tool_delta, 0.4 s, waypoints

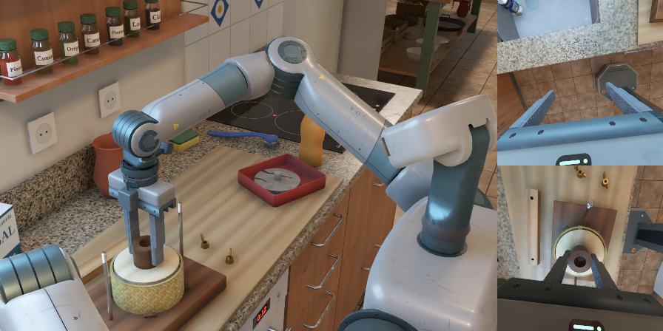R -184 724 969, 0 100 0, 82 0 -57, 51. L -186 627 433, 0 100 0, 50 0 87, 128. Base. Camera 1779, 1 48 88, 100 -2 0

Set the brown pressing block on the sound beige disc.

R501500500500500500529 L500500500500500500500 B500500500
